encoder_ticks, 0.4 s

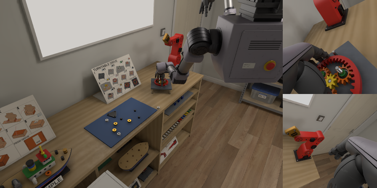R joints 78 -23 73 161 115 -173, 622 38 644, 0 0 -100, 100 0 0, 96, tips 15 -12 123, 26 105 124, 5 106 125, -16 106 122, -40 102 103. L joints 30 4 53 11 -45 -10, 645 301 76, 3 -3 -100, -100 7 -3, 96, tips 15 21 119, 27 -112 122, 5 -113 123, -16 -108 121, -39 -99 105. Torso joints 762. Base. Camera -810 491 891, 84 -1 -54, -1 -100 0
2936,1783,2874,3878,3354,85,96,15,-12,123,26,105,124,5,106,125,-16,106,122,-40,102,103,2387,2099,2656,2177,1538,1939,96,15,21,119,27,-112,122,5,-113,123,-16,-108,121,-39,-99,105,762,0,0,2048

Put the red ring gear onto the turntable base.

2936,1783,2874,3878,3354,85,96,15,-12,123,26,105,124,5,106,125,-16,106,122,-40,102,103,2390,2098,2642,2178,1549,1936,96,14,10,122,26,-96,127,5,-106,124,-16,-104,122,-39,-99,105,762,0,0,2048
